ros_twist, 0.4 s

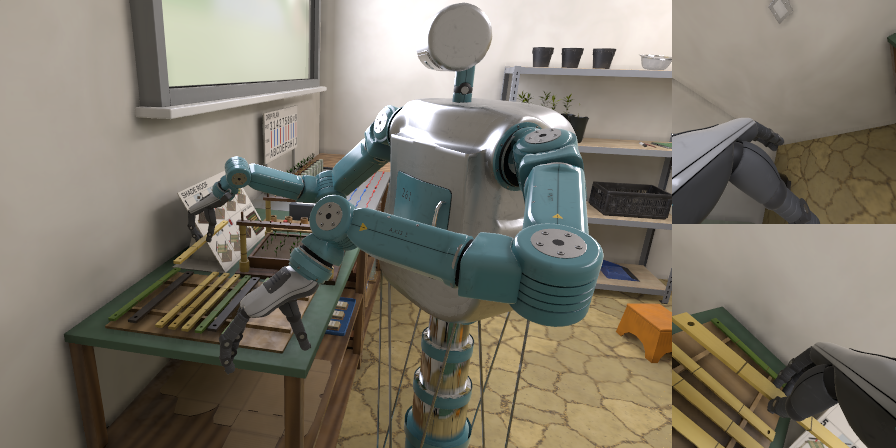R 498 -507 984, 1 -1 -100, 82 -58 1, 14, tips 14 32 126, 23 60 126, 4 62 125. L 515 211 1052, 0 0 -100, -100 0 0, 96, tips 15 12 123, 21 -106 124, 4 -106 125. Base. Camera 677 797 1456, -39 -86 -32, -91 41 3

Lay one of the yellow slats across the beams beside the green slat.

right_twist: {linear: {x: -0.168, y: -0.090, z: 0.215}, angular: {x: -0.01, y: -0.02, z: 0.02}}
right_gripper: {position: 0.000}
right_thumb: {thumb_x: 0.000, thumb_y: 0.000, thumb_z: 0.000}
right_index: {index_x: 0.000, index_y: 0.000, index_z: 0.000}
right_middle: {middle_x: 0.000, middle_y: 0.000, middle_z: 0.000}
left_twist: {linear: {x: 0.000, y: 0.000, z: 0.000}, angular: {x: 0.00, y: 0.00, z: 0.00}}
left_gripper: {position: 0.096}
left_thumb: {thumb_x: 0.000, thumb_y: 0.000, thumb_z: 0.000}
left_index: {index_x: 0.000, index_y: 0.000, index_z: 0.000}
left_middle: {middle_x: 0.000, middle_y: 0.000, middle_z: 0.000}
cmd_vel: {linear: {x: 0.000, y: 0.000}, angular: {z: 0.000}}
